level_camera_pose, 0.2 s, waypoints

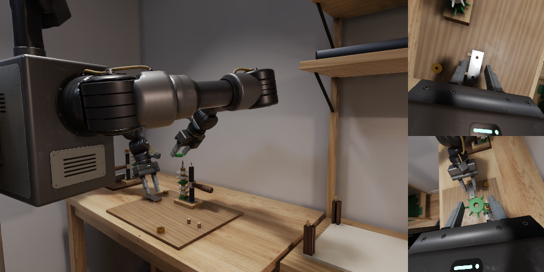R -105 182 1058, -53 71 47, 67 1 74, 55. L -233 360 1121, 31 90 -29, -67 0 -74, 41. Base. Camera 418, 0 11 99, 100 2 0
R474546514447571547567501574055 L442590530531590471433500426041 B500500500

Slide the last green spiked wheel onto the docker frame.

R477549519448571548567500574047
